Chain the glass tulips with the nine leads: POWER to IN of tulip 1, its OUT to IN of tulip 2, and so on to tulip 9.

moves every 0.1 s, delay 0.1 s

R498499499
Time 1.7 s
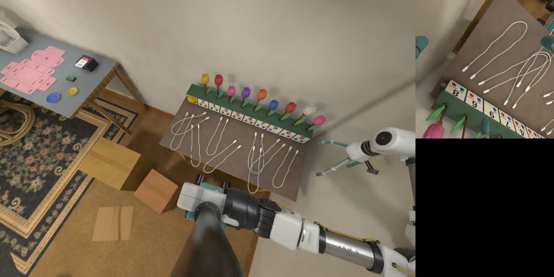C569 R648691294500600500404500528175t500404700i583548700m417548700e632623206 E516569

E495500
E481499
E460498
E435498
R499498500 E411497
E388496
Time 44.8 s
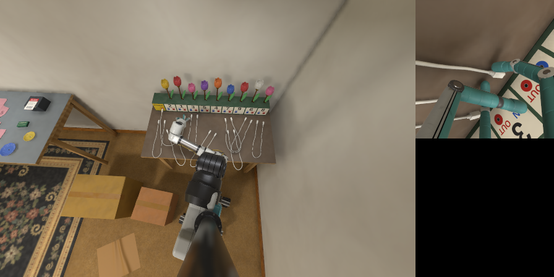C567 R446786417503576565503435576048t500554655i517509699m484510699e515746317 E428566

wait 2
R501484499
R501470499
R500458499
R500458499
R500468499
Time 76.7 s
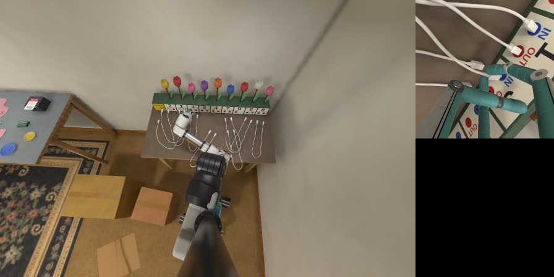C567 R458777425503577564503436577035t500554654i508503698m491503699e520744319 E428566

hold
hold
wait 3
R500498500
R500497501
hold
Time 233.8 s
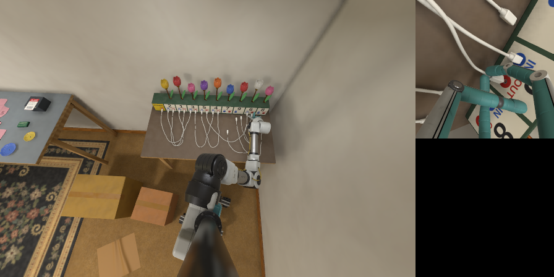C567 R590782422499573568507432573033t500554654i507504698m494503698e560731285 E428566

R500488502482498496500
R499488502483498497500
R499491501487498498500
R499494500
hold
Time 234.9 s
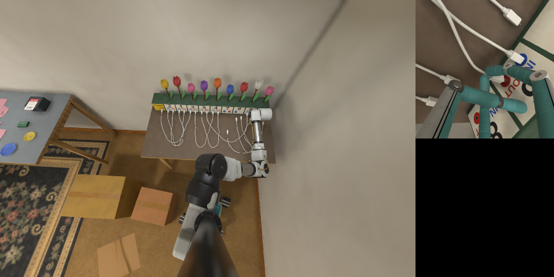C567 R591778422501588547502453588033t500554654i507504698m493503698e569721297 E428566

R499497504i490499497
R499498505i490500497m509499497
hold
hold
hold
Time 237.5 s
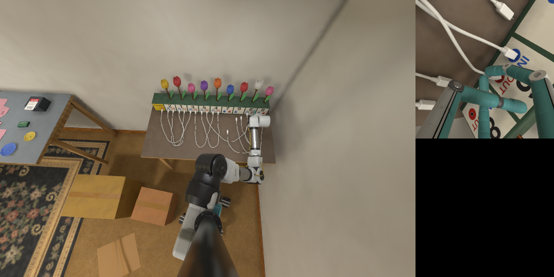C567 R591778424503578562502438578032t500554654i506503698m493502698e563728290 E428566

Ri491497497
Ri511506500m491505500
Ri511507498m488507499
Ri510506497m488507499
R499498499i507504500m494504500
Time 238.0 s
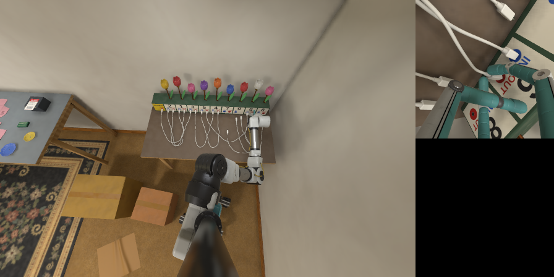C567 R591778423503578562502438578042t500554654i513507698m486506698e563728289 E428566

Ri501501503m501501502
Ri499499503m504500502
Ri497498502m504499501
hold
hold
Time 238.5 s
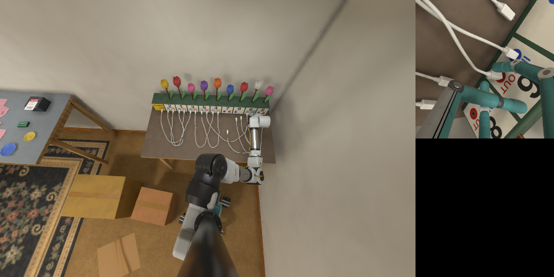C567 R591778423503578562502438578049t500554654i517510699m483509699e563728289 E428566

hold
R496487495
R491477489
R477476478
R461483469501501501500e485513473
R448491463
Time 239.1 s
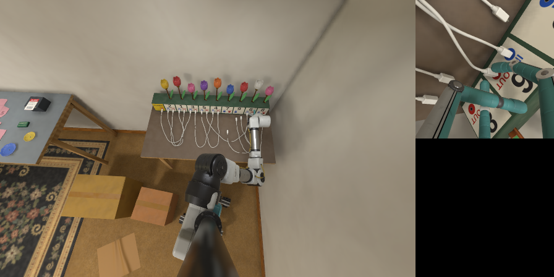C567 R588773420503578562502438578047t500554654i516509700m484509699e564728286 E428566

R441496461
R439497461501500500500
R439499460
R439499461501500500500
R439499460
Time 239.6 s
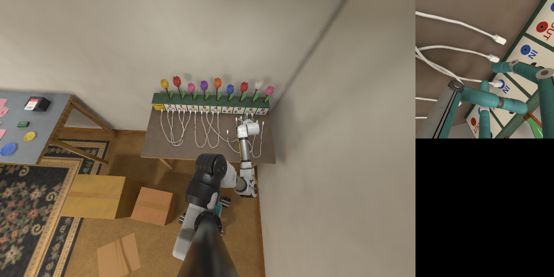C567 R569771407503578563503437578047t500554654i516509700m485509699e553735270 E428566

R439499460501501501500
R441498461
R447499466e459509471
R457499472e465507477
R472499482
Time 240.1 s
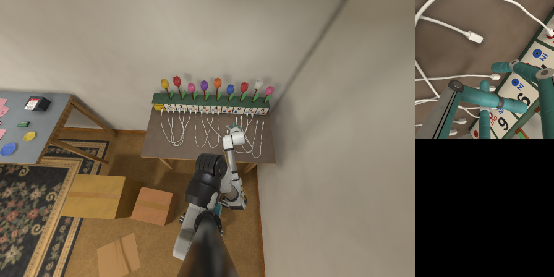C567 R546771391503577564504436577047t500554654i516509700m485509699e537740255 E428566

R486499491500500500500
hold
hold
R499499499
R499499499
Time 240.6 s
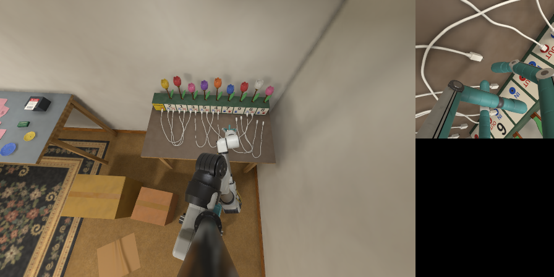C566 R537771386503577564505436577047t500554654i516509700m485509699e531741251 E428566

hold
hold
R500500499
hold
hold
R500499499
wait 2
R500509499
R500519499
R499529500500499499500
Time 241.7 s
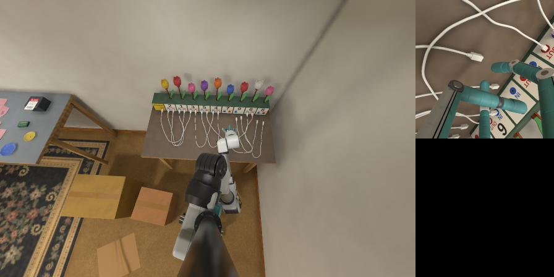C566 R538772386503577564505436577047t500554654i516509700m485509699e531741251 E428566

R499532500
R499531499
R499526499
R499517499
hold
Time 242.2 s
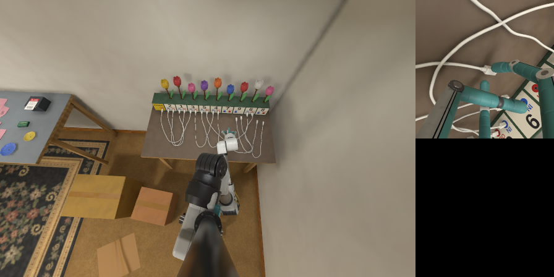C566 R538784386503577564503436577047t500554654i516509700m485509699e527741249 E428566

hold
R499500499
hold
hold
Ri492496498m508496498
hold
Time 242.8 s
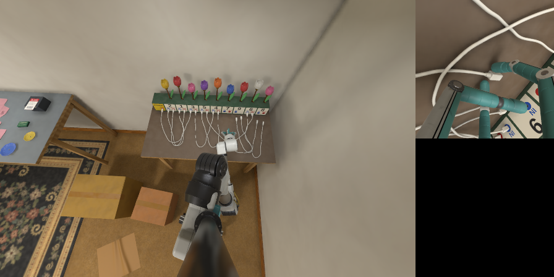C566 R537787386503577564503436577046t500554654i515509700m485509699e527741249 E428566

Ri492496498m507496498
Ri493496499m506496499
Ri493496499m506496499
Ri493495498
Ri491495496m508497498
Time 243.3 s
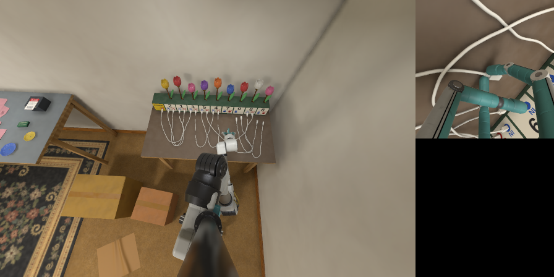C566 R537786386503577564503436577036t500554654i508504699m491504699e527741249 E428566

Rm510497496
Ri490496496m511498496
Rm512499496
Ri489497496m512500496
Ri491497497
hold
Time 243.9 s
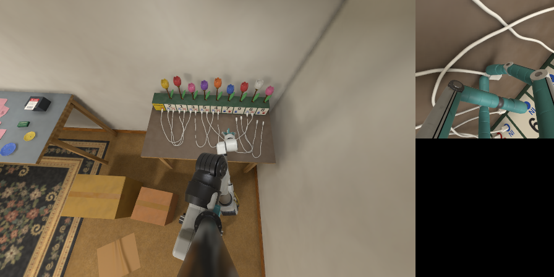C566 R538786386503577564503436577035t500554654i508504699m492504698e527741249 E428566

hold
R500489506
R499479514
R496473529
R492476541500500501500
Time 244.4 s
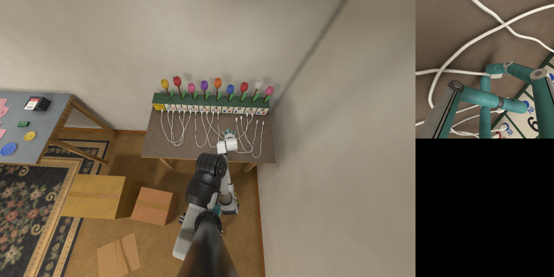C566 R538784388503577564503436577035t500554654i510502699m493505698e528742251 E428566

R487484553
R485491560m510498497
R485496561i493500498m510498496
R488498558
R492499551i496502499m506496497
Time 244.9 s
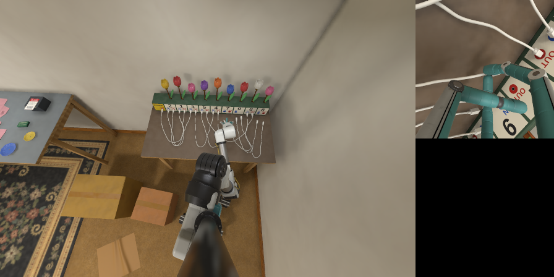C566 R533778408503577564504436577032t500554654i506499697m498508697e531747273 E428566

R497499542i494499498m507499498
R499499527
R500498514
R500498504
Ri499502500
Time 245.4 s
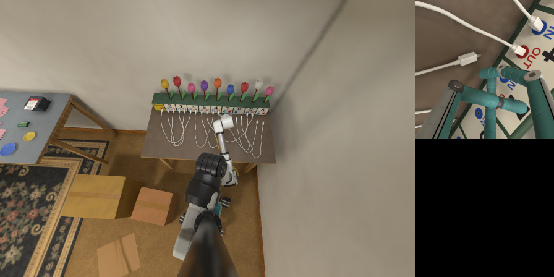C567 R531779423503577564504436577033t500554654i499496695m505510695e530748288 E428566

hold
Ri507508504m488498504
hold
Rm489498503
Ri506505502m491499501
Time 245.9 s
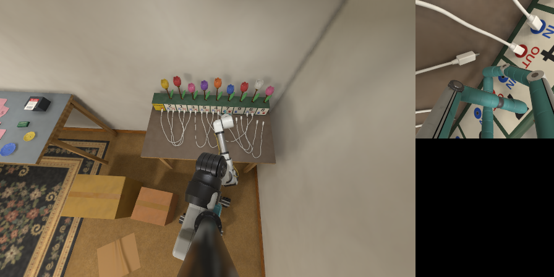C567 R531778423503577564504436577033t500554654i505502698m494508699e530748289 E428566

Ri506504501
Ri506503501m493501501
Ri506503501m496501500
Rm498501500
Ri503502500
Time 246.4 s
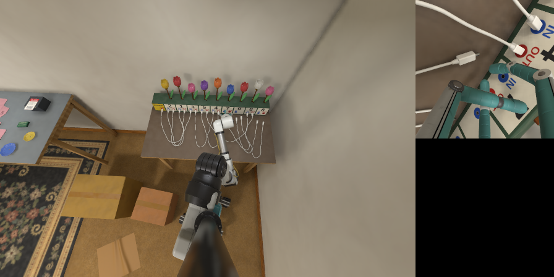C567 R531778423503577564504436577044t500554654i513507700m485508700e530748289 E428566

hold
hold
R501491498500492500500
R503484497500484500500
R506480494500477500500
R506482490500474500500
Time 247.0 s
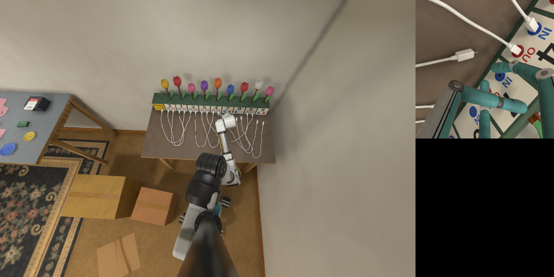C567 R532776423497577564497436577046t500554654i515509700m485509700e535746288 E428566

R506486486500474500500
R506490482500474500500
R506494479500474500500
R506496479501475500500
R504497484501482500500
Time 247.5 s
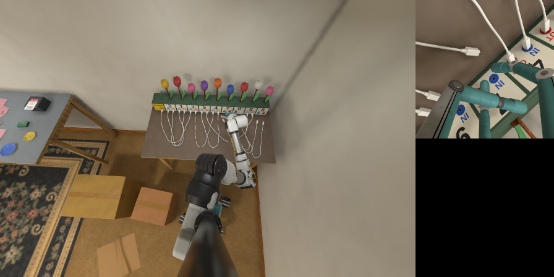C567 R533772417475577559469436571046t500554654i515509700m485509700e554736284 E428566

hold
R499499496500496500500
hold
hold
hold
hold
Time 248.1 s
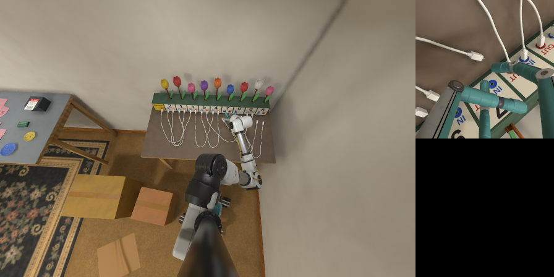C567 R533772414468577555461436566046t500554654i515509700m485509700e561731282 E428566

hold
R498498500
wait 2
R498509499500499500500
R498519499
R498529499
R498533500
R498531500500500500500
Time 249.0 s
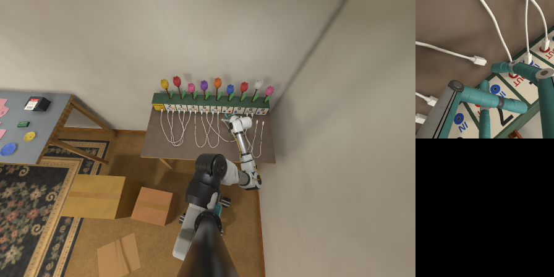C567 R533776414467577555460436566046t500554654i515509700m485509700e559731282 E428566

R498527499e490508503
R499517499e492506503
hold
hold
R499500499
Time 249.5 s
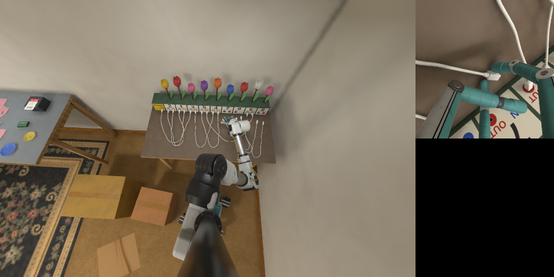C567 R532786414467577555460436566046t500554654i515509700m485509700e556734281 E428566

hold
hold
Ri492495498m508495498
hold
Ri492496498m508496498
Ri492496498m508496498
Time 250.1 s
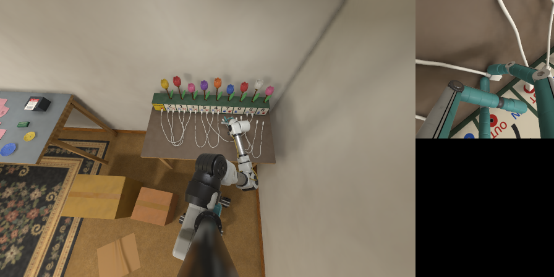C567 R532786414467577555460436566037t500554654i509505698m491505698e556734281 E428566

Ri492496498m508496498
Ri492496498m509496497
Ri490496496m510496496
hold
Ri489497496m511498496
Ri489498496
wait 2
R498494499500508500500
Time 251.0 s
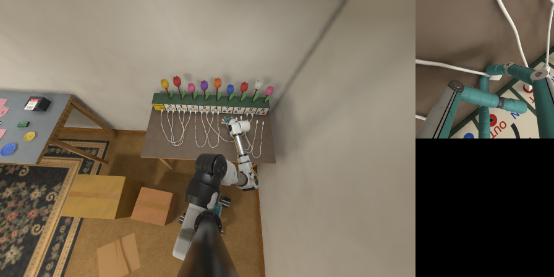C567 R532786414467577555460436566035t500554654i508504698m491504698e556734281 E428566

R496488500500516500500
R494482500500523500500
R493480501500525500500
R493481501500526500500
R493483503500527500500
